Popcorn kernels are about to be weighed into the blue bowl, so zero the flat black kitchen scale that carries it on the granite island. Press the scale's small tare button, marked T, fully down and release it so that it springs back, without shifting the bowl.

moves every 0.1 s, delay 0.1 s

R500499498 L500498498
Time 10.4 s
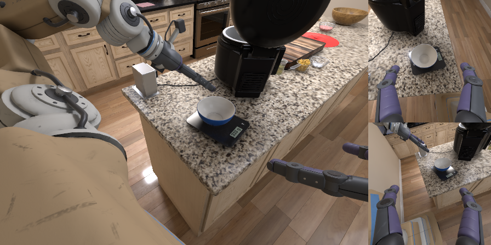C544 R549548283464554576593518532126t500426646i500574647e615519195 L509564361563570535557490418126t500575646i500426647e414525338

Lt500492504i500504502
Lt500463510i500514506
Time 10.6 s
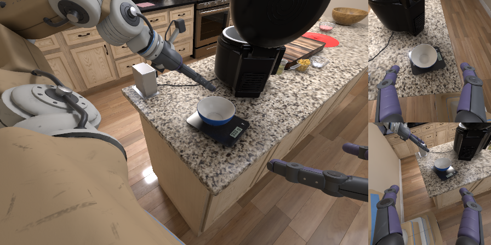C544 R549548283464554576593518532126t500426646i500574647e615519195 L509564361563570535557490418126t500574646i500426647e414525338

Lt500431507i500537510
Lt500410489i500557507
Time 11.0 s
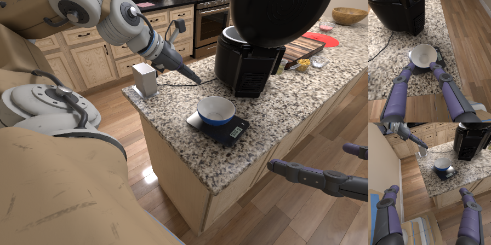C544 R549548283464554576593518532126t500426646i500574647e615519195 L509564361562570535557490418008t500492650i500468657e414525338

Lt500480487i500514499
Lt500490493i500520498
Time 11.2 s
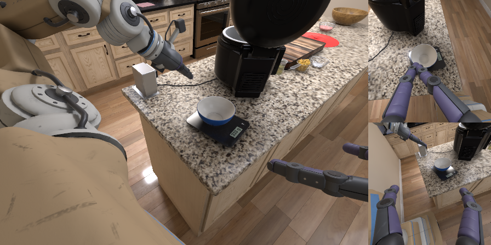C544 R549548283464554576593518532126t500426646i500574647e615519195 L509564361562570535557490418000t500478643i500468658e414525338

Lt500495494i500527489
Lt500510501i500525472
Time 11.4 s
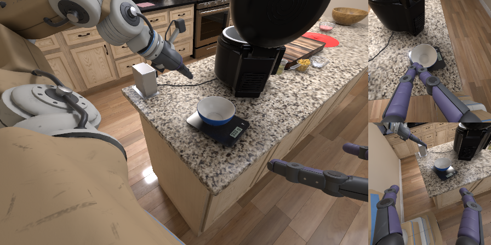C544 R549548283464554576593518532126t500426646i500574647e615519195 L509564361562570535557490418000t500479644i500469658e414525338

Lt500519501i500519457
Lt500520501i500514460
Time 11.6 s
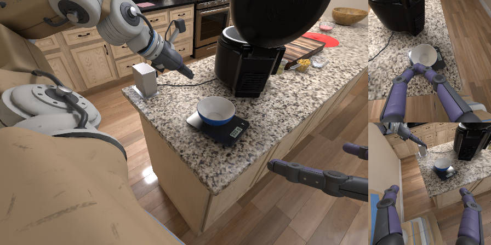C544 R549548283464554576593518532126t500426646i500574647e615519195 L509564361562570535557490418000t500482642i500474649e414525338

Li500514466
Lt500507500i500500486
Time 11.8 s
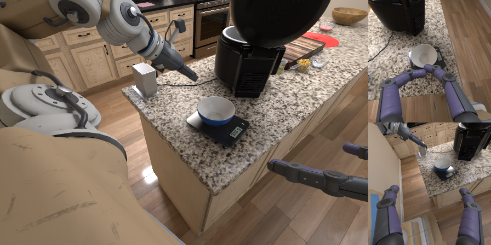C544 R549548283464554576593518532126t500426646i500574647e615519195 L509564361562570535557490418000t500498645i500488618e414525338

Lt500502500i500498495
Li500500498
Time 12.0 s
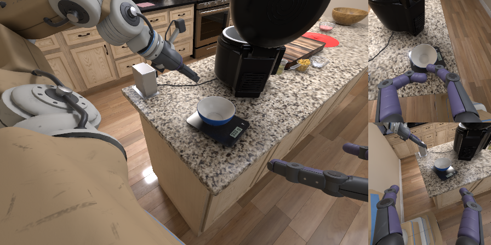C544 R549548283464554576593518532126t500426646i500574647e615519195 L509564361562570535557490418000t500502645i500487610e414525338

Lt500500501e502505503
L499499499t500499501i500501499e505511506
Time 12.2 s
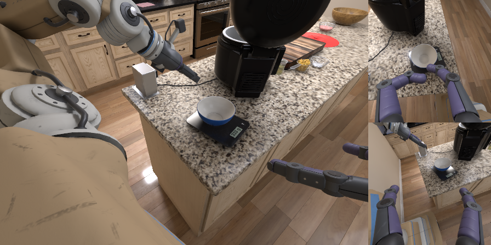C544 R549548283464554576593518532126t500426646i500574647e615519195 L509564361562570535557490418000t500502645i500487610e414525338

Le506514508
Le507511507
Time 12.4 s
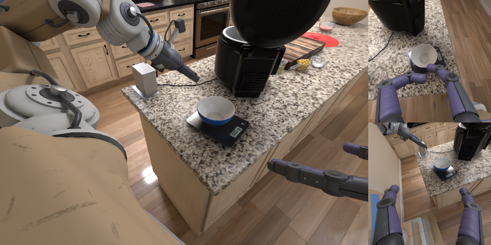C544 R549548283464554576593518532126t500426646i500574647e615519195 L509564362563570535557490418000t500501646i500488609e415529340

Le507510507
Lt500499500i500501499
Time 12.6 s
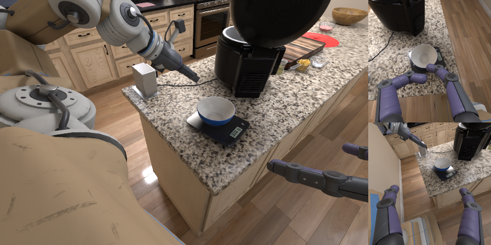C544 R549548283464554576593518532126t500426646i500574647e615519195 L509564362563570535557490418000t500501646i500488609e415529341

Le504505505
hold
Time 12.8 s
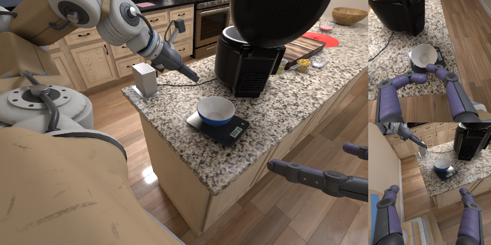C544 R549548283464554576593518532126t500426646i500574647e615519195 L509564362563570535557490418000t500500646i500488608e416532342

Le504504505
hold
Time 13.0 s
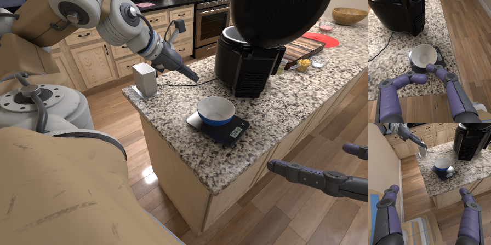C544 R549548283464554576593518532126t500426646i500574647e615519195 L509564362562570535557490418000t500500646i500489608e417532342

L500498498e503503504
L501499498500499500500e504503505
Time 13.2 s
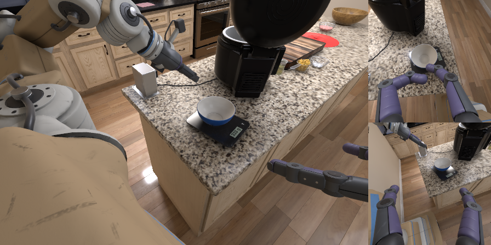C544 R549548283464554576593518532126t500426646i500574647e615519195 L509564362562570535557490418000t500500646i500489608e417533343

L507502499499496499500
L514506500497493498500
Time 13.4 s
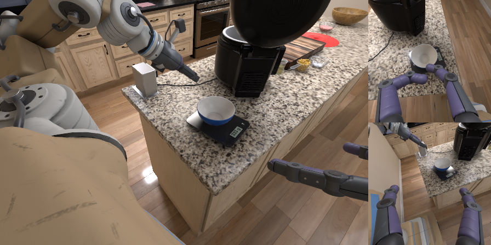C544 R549547283464554576593518532126t500426646i500574647e615519195 L510564362562570536558490419000t500500646i500489608e418533343

L517508500497492498500e521496513
L514506500498492498500
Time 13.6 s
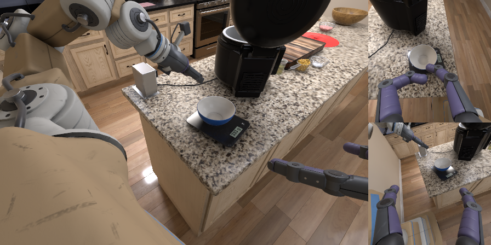C544 R549548283464554576593518532126t500426646i500574647e615519195 L514566362561570537562487423000t500500646i500489608e422533346

Re499501501 L512504499499492498500e514482506
L511504498499493499500e513478504
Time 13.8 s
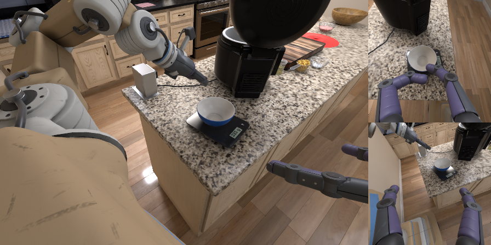C544 R549548283464554576593518532126t500426646i500574647e615520195 L516569362560570539566485427000t500500646i500489608e426533348

L514504500498490498500
L522508502496485497500
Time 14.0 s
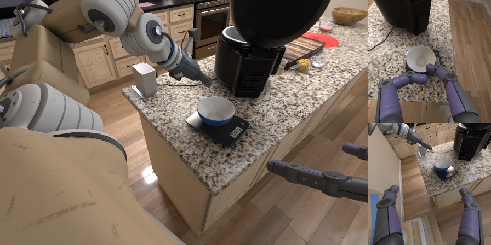C544 R549548283464554576593518532126t500426646i500574647e615519195 L519569362559569541569483430000t500500646i500489608e428529349

L529512501495483497500e550465510
L533515499495482497500e561462506
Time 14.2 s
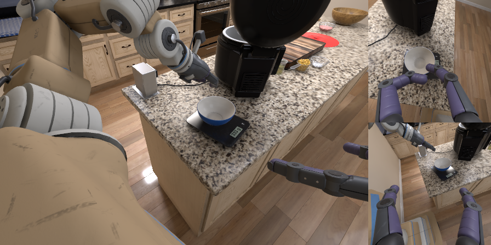C544 R549548283464554576593518532126t500426646i500574647e615519195 L526572364554570547578478442000t500500646i500489608e442518352

L533515500495482496500e563468500
L533516499494482496500e563475495
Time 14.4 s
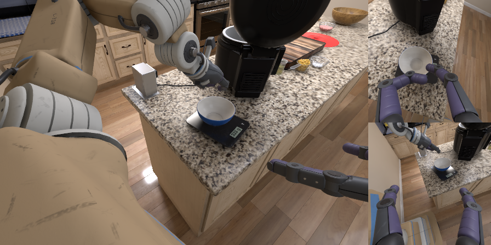C544 R549548283464554576593518532126t500426646i500574647e614519195 L533576364549570552585474455000t500500646i500489608e456511352

L531515499494483496500e561483490
L530516499495482496500
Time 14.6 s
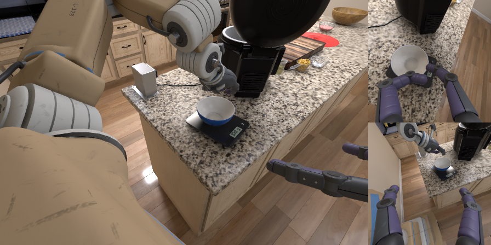C544 R549548283464554576593518532126t500426646i500574647e614519195 L538578365545571554589471464000t500500646i500489608e462508352

L531518499495482496500
L531520499494482496500
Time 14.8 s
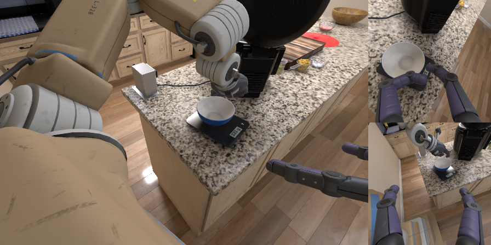C544 R549548283464554576593518532126t500426646i500574647e614519195 L547583366538572558592466481000t500500646i500489608e481506348

L530521500494482495500
L527523501495482495500
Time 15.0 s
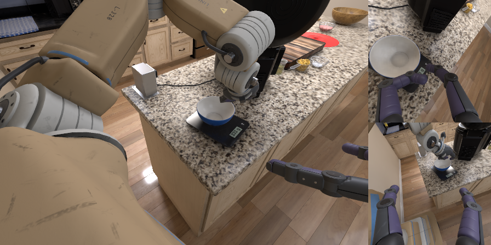C544 R549548283464554576593518532126t500426646i500574647e614519195 L552587366534573559593463492000t500500646i500489608e486507346

L524525502495483496500
L521527503494483496500
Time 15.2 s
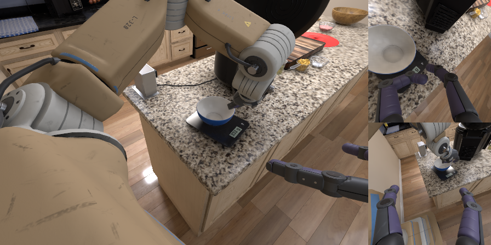C544 R549548283464554576593518532126t500426646i500574647e614519195 L559594367527575561591460510000t500500646i500489608e499514342

L518529504494482496500
L513531505495482496500
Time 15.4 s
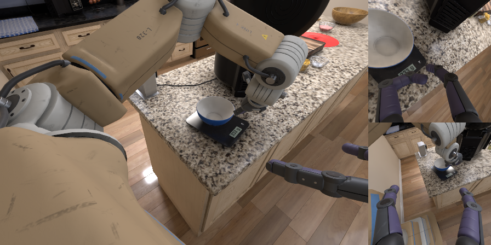C544 R548548283464554576593518532126t500426646i500574647e614519195 L563600369520577561587458524000t500500646i500489608e506519339

L507533505495483496500
L501530505495485496500
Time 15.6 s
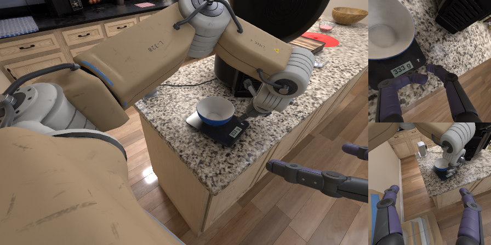C544 R548548283464554576593518532126t500426646i500574647e614519195 L565607370514578560582456537000t500500646i500489608e510525337

L497526505495487496500
L495520505497490497500
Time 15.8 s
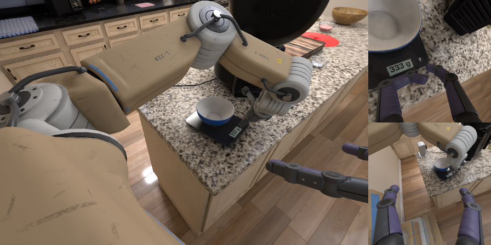C544 R548548283464554576593518532126t500426646i500574647e614519195 L565612371511580559578456545000t500500646i500489608e511528336

L495513503498493498500
L496505500
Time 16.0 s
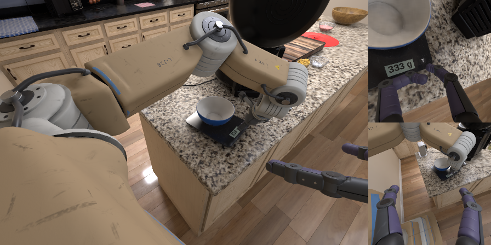C544 R548548283464554576593518532126t500426646i500574647e614519195 L564616372509581558574455551000t500500646i500489608e512532336

L498501499
L499499499500500500500
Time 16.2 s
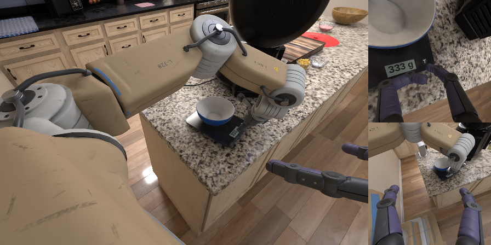C544 R548548283464554576593518532126t500426646i500574647e614519195 L564617372508581558572455553000t500500646i500489608e512533336

hold
hold
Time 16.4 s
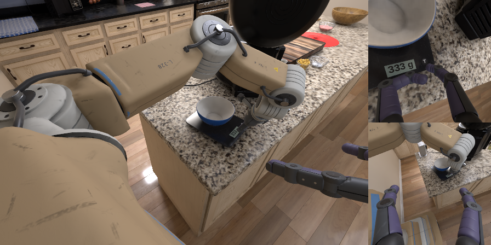C544 R548548283464554576593518532126t500426646i500574647e614519195 L564617372508581558572455553000t500500646i500489608e513533336

L497499501
L496500502499500500500
L495501503
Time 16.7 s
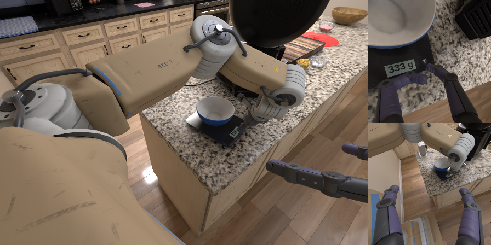C544 R548548283464554576593518532126t500426646i500574647e614519195 L563618373508581558572455553000t500500646i500489608e512533337

L495501503
L496501502
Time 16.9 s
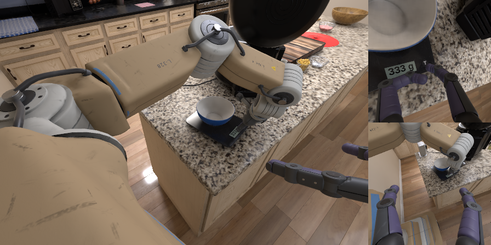C544 R548548283464554576593518532126t500426646i500574647e614519195 L563618374508582557572456553000t500500646i500489608e512533337

L496501502
L496502502
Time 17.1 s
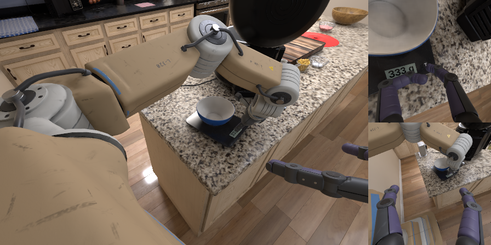C544 R548548283464554576593518532126t500426646i500574647e614519195 L562619374508582557572456553000t500500646i500489608e511534338

L497503501
L498503500
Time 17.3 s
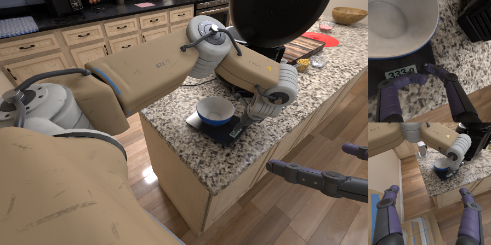C544 R548548283464554576593518532126t500426646i500574647e614519195 L562619375508582557572456553000t500500646i500489608e510534338

L498503499
L498502499
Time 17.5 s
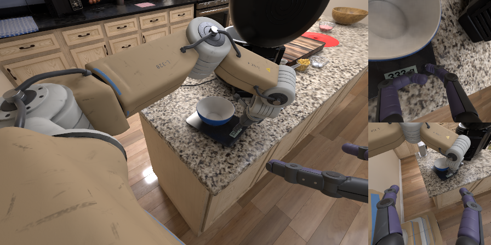C544 R548548283464554576593518532126t500426646i500574647e614519195 L561620375508582557572456553000t500500646i500489608e510535338

L499502499
L499502499
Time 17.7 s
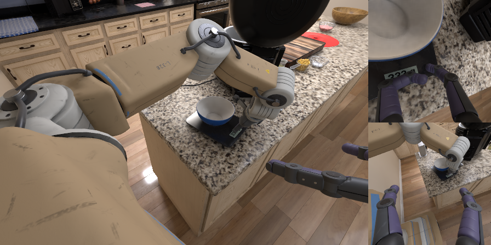C544 R548548283464554576593518532126t500426646i500574647e614519195 L561621375508582557572456553000t500500646i500489608e510535338

L499503499
L499503499t500500501
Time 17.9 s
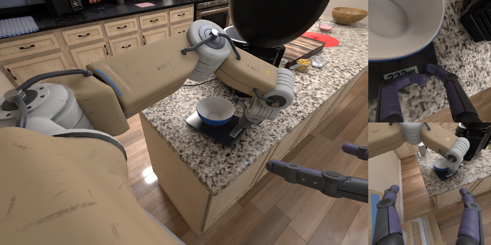C544 R548548283464554576593518532126t500426646i500574647e614519195 L561622375508582557572456553000t500500646i500489608e511536338

L499498499
hold
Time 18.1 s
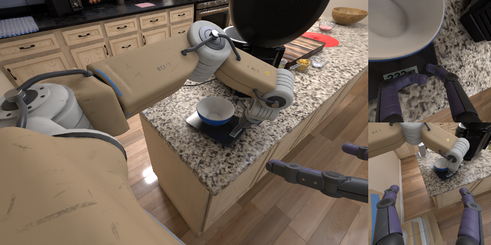C544 R549548283464554576593518532126t500426646i500574647e614519196 L561622376508581557572456553000t500500646i500489608e511536338

hold
hold
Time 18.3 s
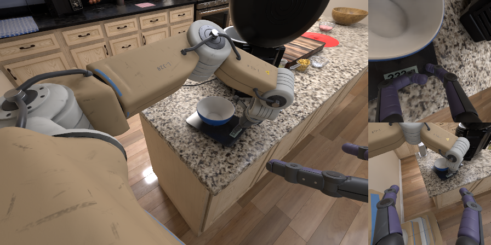C544 R549548283464554576593518532126t500426646i500574647e614519196 L561622375508582557572456553000t500499646i500489608e511536338

hold
Lt500501500
hold
L499494498t500501500
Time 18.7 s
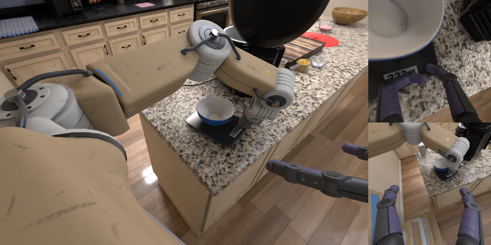C544 R549548283464554576593518532126t500426646i500574647e614519195 L561622375508582557572456553000t500499646i500489608e511536338

L499487496
L500478492
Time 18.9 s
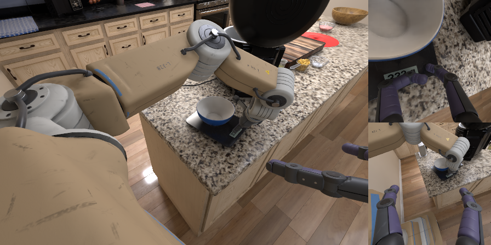C544 R549548283464554576593518532126t500426646i500574647e614519195 L561621375508582557572456553000t500500646i500489608e511535338

L502471487
L503465481e505478492
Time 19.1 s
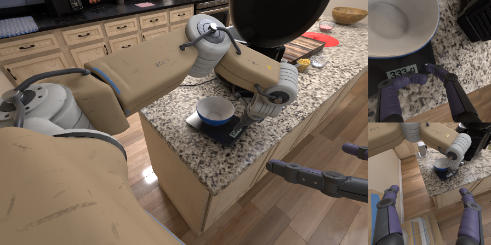C544 R548548283464554576593518532126t500426646i500574647e614519195 L562615373508582557572456553000t500500646i500489608e510530338

L505462476e509470485
L505463476e510466480
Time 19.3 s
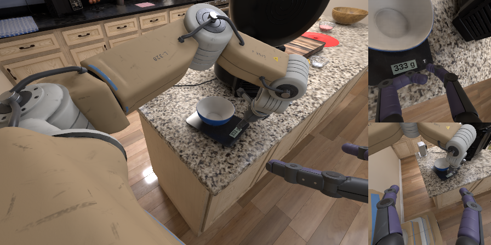C544 R548548283464554576593518532126t500426646i500574647e614519195 L563608368509582557572455553000t500500646i500489608e512523335

L503467478e509469479
L502472482e506477483
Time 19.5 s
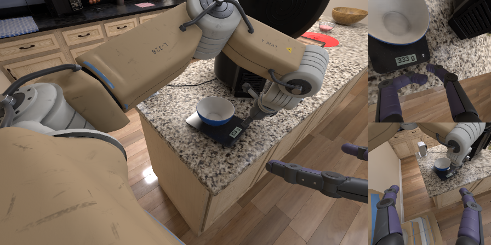C544 R548548283464554576593518532126t500426646i500574647e614519196 L564600364509582557572455553000t500500646i500489608e513516331

L501480488e505485487
L500489493
